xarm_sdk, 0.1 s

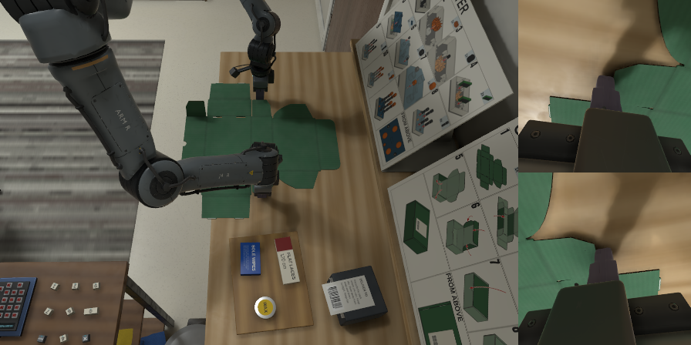R 345 -198 798, 0 0 -100, 0 -100 0, 0. L 344 194 797, 0 1 -100, 0 -100 -1, 0. Base. Camera 316 -733 1831, 2 51 -86, 100 -1 1
right.set_servo_cartesian([345.3, -198.4, 797.9, 179.8, 0.1, -0.3])
right.set_gripper_position(0)
left.set_servo_cartesian([344.4, 193.9, 797.3, -179.4, -0.1, -0.2])
left.set_gripper_position(0)
base.move(0.0, 0.0, 0.0)

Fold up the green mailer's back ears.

right.set_servo_cartesian([344.3, -196.3, 798.0, 180.2, 0.1, -0.2])
left.set_servo_cartesian([343.3, 191.4, 797.6, -179.9, 0.1, -0.2])
base.move(-0.1, -0.2, 0.0)
